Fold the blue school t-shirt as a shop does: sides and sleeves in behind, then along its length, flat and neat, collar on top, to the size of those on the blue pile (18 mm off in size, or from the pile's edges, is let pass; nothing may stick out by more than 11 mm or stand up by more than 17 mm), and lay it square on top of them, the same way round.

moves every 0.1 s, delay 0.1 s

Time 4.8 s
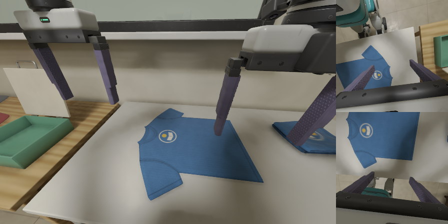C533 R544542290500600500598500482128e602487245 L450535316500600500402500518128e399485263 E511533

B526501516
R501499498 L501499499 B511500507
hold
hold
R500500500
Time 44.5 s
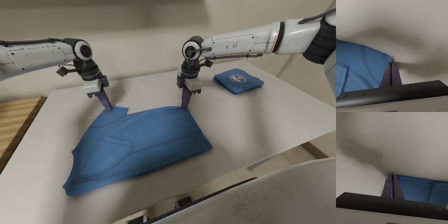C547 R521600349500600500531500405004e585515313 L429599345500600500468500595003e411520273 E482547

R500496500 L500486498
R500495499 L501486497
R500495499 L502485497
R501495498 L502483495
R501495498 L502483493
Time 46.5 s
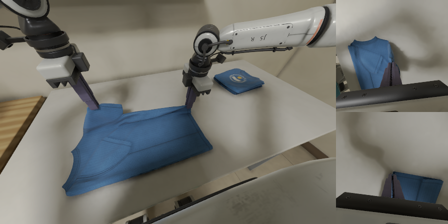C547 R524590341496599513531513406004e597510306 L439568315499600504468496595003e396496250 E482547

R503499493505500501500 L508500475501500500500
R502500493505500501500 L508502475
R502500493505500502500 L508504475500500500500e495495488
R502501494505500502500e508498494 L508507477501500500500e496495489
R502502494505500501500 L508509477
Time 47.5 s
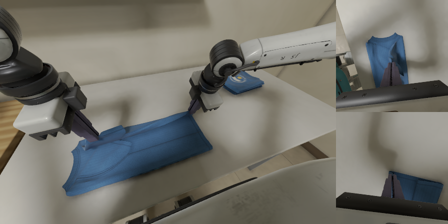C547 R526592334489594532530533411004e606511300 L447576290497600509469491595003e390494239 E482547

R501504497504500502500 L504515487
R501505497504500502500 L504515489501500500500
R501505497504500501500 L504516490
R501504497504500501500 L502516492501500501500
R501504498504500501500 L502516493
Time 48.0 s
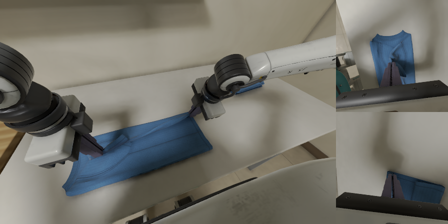C547 R527594332487591538529540413004e608513299 L449584284497599510469489594003e390495240 E482547

R501504499503500501500e505509500 L502515494501500500500
R500504499503500501500e504512501 L501515496
R500503499503500501500 L501514497501500500500
R500503499503500501500 L501513498
R500503499503500501500 L500511499
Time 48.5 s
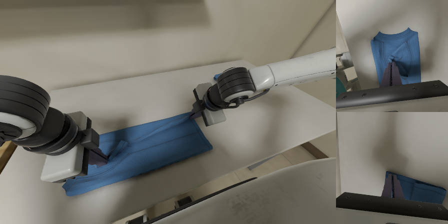C547 R527596331485588545528547416004e610517299 L450593281496599512469487594003e391497243 E482547

R500503500503500501500 L500510499501500500500
L500506499
hold
hold
hold
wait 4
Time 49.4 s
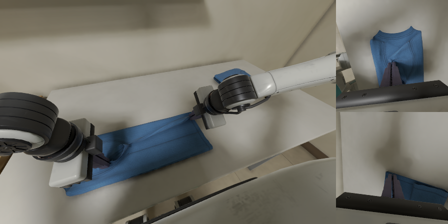C547 R527597331484587548527550418004e610518299 L450597280496599513469486594003e391498244 E482547

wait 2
R501500498494500498508 L501500498498500500509e502497501
R502499496489500496518 L502499496496500499519
R502498495486500495500 L502499495496500499500
R502499493483500495518 L502500493496500498527
R502500492482500495500 L502499492496500498500
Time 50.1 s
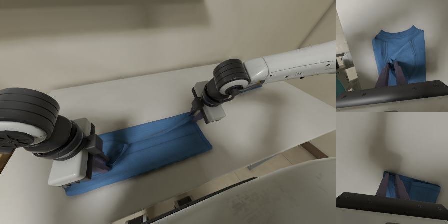C547 R528597329490596528530530409030e607515301 L451597278498600507469492595030e390498244 E482547

R502500491483500494500 L502499492495500499500
R503500489486500495500 L503499490495500499500
R504500488489500497500 L504499488496500499500
R505500487491500497500 L505499486496500499500
R505499486493500497500 L505498486495500498500
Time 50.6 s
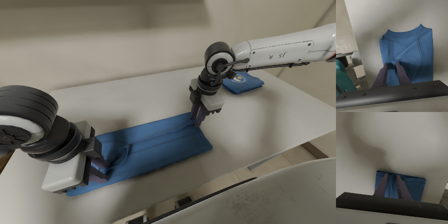C547 R530597323498600505531505405030e603514304 L453596273500600500469500595030e390499244 E482547

R504497487e502496497 L504497487495500498500
R504494488499500500504e505495495 L503495489496500499504e500497497
R503489491 L503489492e500493494
R502483494500500500510 L502483496500500500510e499492492
R500478499 L499478502501500500500e499492489
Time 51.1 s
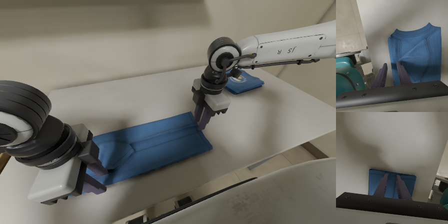C547 R532593317499600500531500405030e604512302 L455592267502600494469506595040e390498243 E482547

R499474504500500500514 L497475507503500501505
R498475507 L497475510504500501500
R497478509 L497478511504500501500
R498488506 L497488508
R499497502
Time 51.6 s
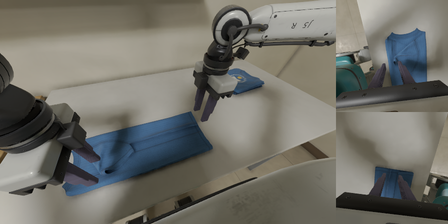C547 R531580320499600500531500405045e604508300 L453579271501600500469500595045e389493236 E482547

hold
R500500500
B500500499
B500500489
B500500472
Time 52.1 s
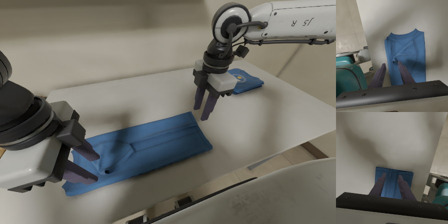C547 R531580320500600500531500405045e604508300 L453579271501600500469500595045e389494236 E482547

R501500500 L501500500 B500500455
B500500447
L501499500 B500500450
B500500461
B500500479
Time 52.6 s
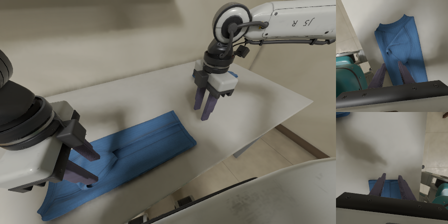C547 R531580320499600500531500405045e602508302 L453579271500600500469500595045e389493235 E482547

hold
R499500500 L499501500
hold
hold
hold
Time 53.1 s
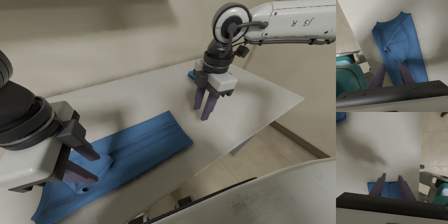C547 R531580320499600500531500405045e604508300 L453579271501600500469500595045e389493237 E482547

R501499504501503500500 L502500501500497500500
R502498508501505500500 L503499501500493500500
R502497510502507500500 L504499502500491500500
R502497511502508499500 L505499502500490500500
R503496512502508499500 L505499502500489500500
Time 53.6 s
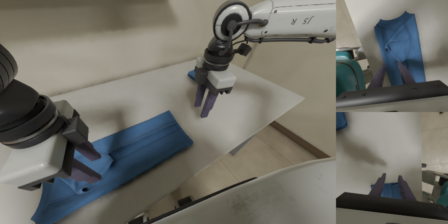C547 R532578324500600502522502402045e603507300 L455579272501600500457500590045e391492238 E482547

R503496512502509500500 L505499502500489500500
R503496513503510500500 L506499502500488500500
R504496515503510499500 L507499502500487500500
R504496516503510499500 L507500502500486500500e510491502
R503496516503511500500 L507500503500486500500
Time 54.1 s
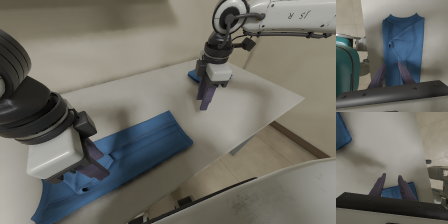C547 R533576332502600507503507400045e602507301 L459578273500600500436500577045e395488239 E482547

R503495516504511500500 L508499503500486500500
R503495517504511500500 L508498503500485500500
R504495518504512501500 L507499503500484500500
R504495518504513501500e498495499 L508499503500484500500
R504494518504513501500 L508499503500484500500
